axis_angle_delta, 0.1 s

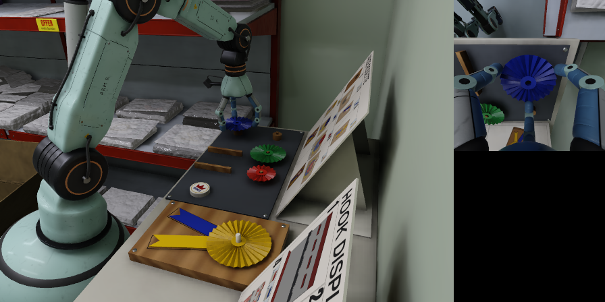R 329 339 47, 1 0 -100, 77 64 1, 93, tips 0 -57 146, 46 27 146, -46 26 146. Camera 319 -653 498, -2 87 -49, 100 0 -5

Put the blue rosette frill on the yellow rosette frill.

position: -0.1 -3.5 2.1; rotation: -0.27 0.43 0.86 0.2; gripper: 7.8; thumb: 0.0 0.9 0.0; index: -1.3 -0.7 -0.1; middle: 1.1 -0.6 -0.1
